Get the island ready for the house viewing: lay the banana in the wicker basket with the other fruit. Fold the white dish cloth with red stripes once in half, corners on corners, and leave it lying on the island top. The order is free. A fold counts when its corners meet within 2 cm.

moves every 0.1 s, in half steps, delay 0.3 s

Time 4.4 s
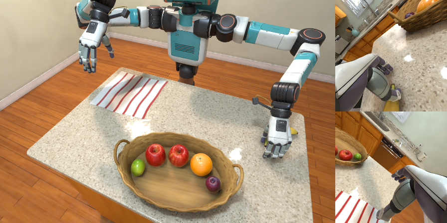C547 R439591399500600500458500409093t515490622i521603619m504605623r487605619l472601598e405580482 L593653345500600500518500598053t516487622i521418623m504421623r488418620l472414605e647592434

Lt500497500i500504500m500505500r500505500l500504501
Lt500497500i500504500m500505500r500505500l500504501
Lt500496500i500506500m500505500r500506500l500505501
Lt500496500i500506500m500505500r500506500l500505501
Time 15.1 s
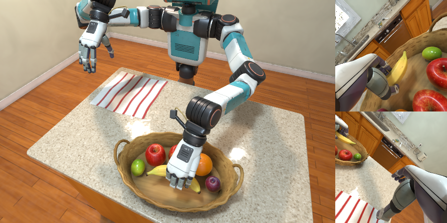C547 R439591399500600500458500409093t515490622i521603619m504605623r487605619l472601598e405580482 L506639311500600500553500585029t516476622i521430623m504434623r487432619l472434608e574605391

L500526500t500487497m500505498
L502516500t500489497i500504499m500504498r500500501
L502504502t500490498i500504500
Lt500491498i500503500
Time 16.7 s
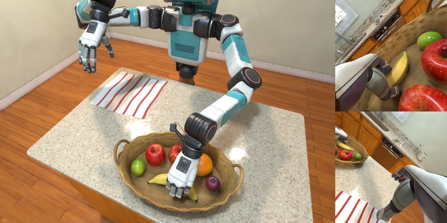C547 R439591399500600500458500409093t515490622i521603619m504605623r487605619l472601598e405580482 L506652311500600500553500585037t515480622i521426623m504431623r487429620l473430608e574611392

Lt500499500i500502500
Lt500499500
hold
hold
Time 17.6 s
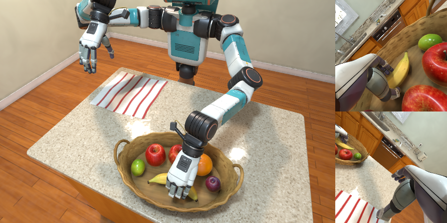C547 R439593401500600500458500409093t515493622i521601620m504602623r488602620l472599600e404581483 L506646311500600500553500585048t515484622i521421623m504421623r487421620l472419607e575608391

R488544539500498500500t500511500i500490501m500489500r500490500l501492503 L484430563500498500500
R490538535t500510500i500489501m500489500r500489500l500491503 L479456586500496500500
R491530529t500507500i500489500m500489500r500489500l500491503 L476480600500494500500
R491528527t500506500i500489500m500489500r500489500l500490502 L476496602500494500500
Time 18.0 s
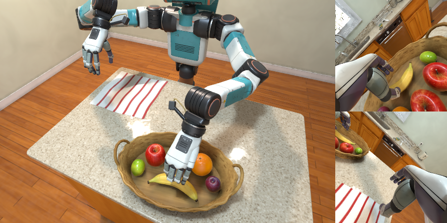C547 R436600407500600500459500409069t515505622i521589623m504590623r488590620l472592603e401584490 L505629316500600500553500585048t515484622i521421623m504421623r487421620l472419607e576601390

R491532527500498500500t500505500m500495500r500495500l500491502 L476498602500496500500
R489534531t500506500i500497500m500496500r500495500l500497501 L473498606502496500500
R489534533t500504500i500499500m500499500l500498500 L473500606502496500500e500502500
R491536533t500503499i500494500m500496500l500498500 L473506604502494500500e494502499
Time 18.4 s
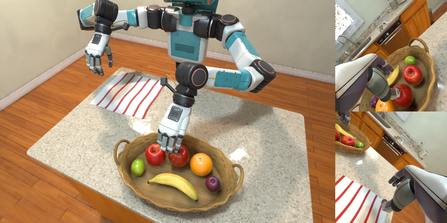C547 R435608414500600500460500408046t515515622i521576623m504576623r488577620l472579607e399589499 L499624338500600499549501587048t515484622i521421623m504421623r487421620l472419607e583602391

R491538533500498500500t500497500i500499500m500499500l500499500 L475510604502494500500
R488538535t500499500l500499500 L473514604502496500500
R486538537t500502500i500501500m500500499 L471518604500496500500
R488540537498498500500t500504500i500501500m500501500l501498500 L474524602500496500500
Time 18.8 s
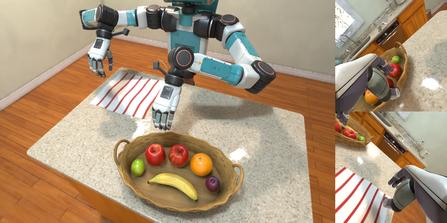C547 R432617422500600500461499408037t515519622i521571623m504572623r488574620l472576607e397593511 L493625364499600499545501589048t515484622i521421623m504421623r487421620l472419607e583604391

R488542537m500501500 L476526602502496500500
R488544539m500500501 L474528600502496500500e452500499
R486544539 L474532598500496498500e452472495
R486544539500498500500 L476534598500496498500e446456495
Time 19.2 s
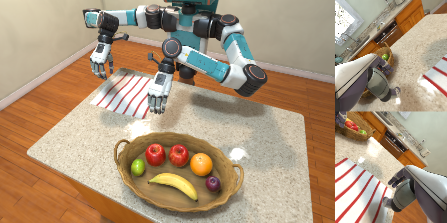C547 R429625429500600499462499407037t515521622i521572623m504573623r488573620l472574607e397594521 L488629383499600498542502591048t515484622i521421623m504421623r487421620l472419607e578607391

R488544539 L476536598500496500500e438452498
R488544541500498500500 L476536598502496500500e427452505
R488542539m500500499 L477532592502494500500e421450510
R489534533 L482528577e428452515
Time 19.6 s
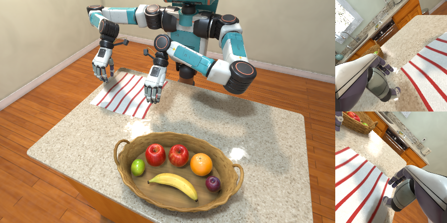C547 R426635438500600499463498407036t515522622i521573623m504573623r488573620l473574607e398594534 L482637405499600498539502592048t515484622i521421623m504421623r487421620l472419607e566603390

R492524523 L486520557500498500500e444458514
R497512512 L493510529e469474509
R500504504
hold
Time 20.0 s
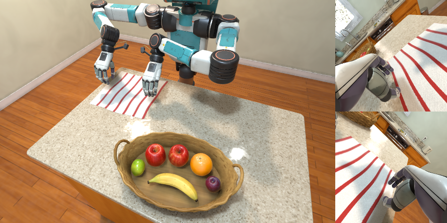C547 R424644446500600498464498407036t515522622i521573623m504573623r488573620l473574607e402592547 L477644425499600498536502593048t515484622i521421623m504421623r487421620l472419607e547590393

hold
R500498500
R500500500500498500500
hold
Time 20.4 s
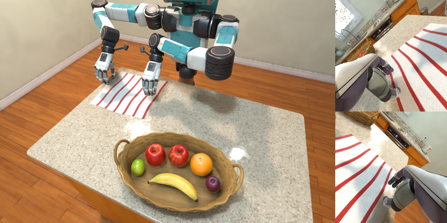C547 R424645446500600498464498407036t515522622i521573623m504573622r488573620l473574607e402592547 L477645426499600498536502593048t515484622i521421623m504421623r487421620l472419607e546589394

R502498500500500500500 L500500502
hold
hold
R500500500
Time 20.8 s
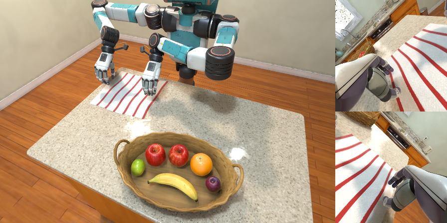C547 R424645446500600499464498407036t515522622i521573623m504573622r488573620l473574607e402592547 L477645426499600498536502593048t515484622i521421623m504421623r487421620l472419607e546590394

hold
R500512500 L500512500t500497500i500502500m500504500r500504500l500503501
R500534500 L498534498t500495500i500504500m500506500r500505500l500505501
R500548500 L496546496l500505501
R500546500 L498546496t500496500i500504500
R500532502 L500532500t500494499i500506499m500502499
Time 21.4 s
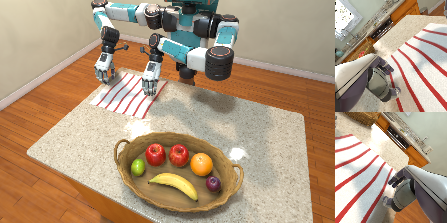C547 R424646446499600498464498407036t515522622i521573623m504573622r488573620l473574607e402592547 L477646426499600498536502593047t515484622i521422623m504422623r487422620l472420607e546590394

R500514502 L500514500t500501500i500502500m501500500
Lt500499500
Lt500500501m500499500
hold
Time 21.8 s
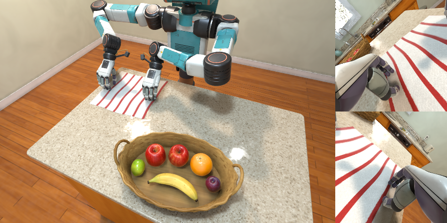C547 R424654446499600498465498407036t515522622i521573623m504573622r488573620l473574607e402594546 L476654426499600498536502593036t515478622i521427623m504427623r487426620l472425608e545596394

R500508500t500499501 L500506498
R498506500 L500504498
R498504500
Lt501499501
Rt500499501
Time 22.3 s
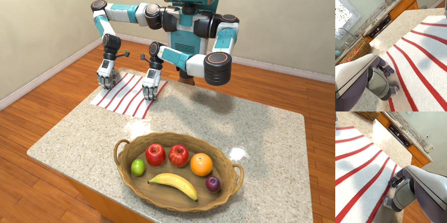C547 R424654446500600499464499407035t515523621i521573623m504573622r488573620l473574607e402594546 L476654426499600499536501593036t515478622i521427623m504427623r487426620l472425608e546596394

hold
Rt500498501
Rt500502500i500496500m500497500r500495500l500493500 Lt501496500i500506500m500503500r500505500l500503500
Rt500504500i500494500m500496500r500494500l500491500 Lt500494500i500507500m500505500r500506500l500505500
Ri500494500m500496500r500494500 Li500508499r500506500l500505500
Rt500504500i500494500m500496500r500494500l500494500 Lt500494499i500508499m500505500r500506500l500506500
Rt500504500i500494499m500496500r500494500 Lt500494499m500505500r500506500l500506500
